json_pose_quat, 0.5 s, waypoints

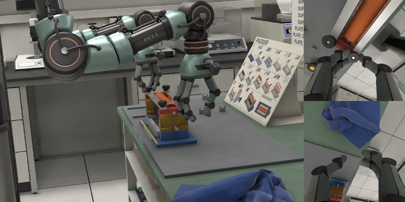R 421 -340 1016, 0 0 -100, -93 -36 0, 36, tips 0 -27 145, 12 26 147, -12 26 147. L 405 227 971, 0 0 -100, -84 -54 0, 16, tips 0 17 145, 12 -17 146, -12 -16 146. Base. Camera 84 -1488 1332, 19 96 -23, 98 -20 -5
{"right": {"position": [0.421, -0.340, 1.016], "rotation": [0.002, 0.826, -0.564, 0.001], "gripper": 0.036, "thumb": [0.000, -0.027, 0.145], "index": [0.012, 0.026, 0.147], "middle": [-0.012, 0.026, 0.147]}, "left": {"position": [0.405, 0.227, 0.971], "rotation": [0.002, -0.877, 0.481, -0.001], "gripper": 0.016, "thumb": [0.000, 0.017, 0.145], "index": [0.012, -0.017, 0.146], "middle": [-0.012, -0.016, 0.146]}, "base": [0.000, 0.000, 0.000]}

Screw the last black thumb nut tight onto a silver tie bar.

{"right": {"thumb": [0.000, -0.026, 0.145]}, "left": {"position": [0.405, 0.230, 0.972], "rotation": [0.001, -0.510, 0.860, 0.000], "gripper": 0.001, "thumb": [0.000, -0.008, 0.133], "index": [0.012, 0.002, 0.138], "middle": [-0.012, 0.001, 0.139]}}
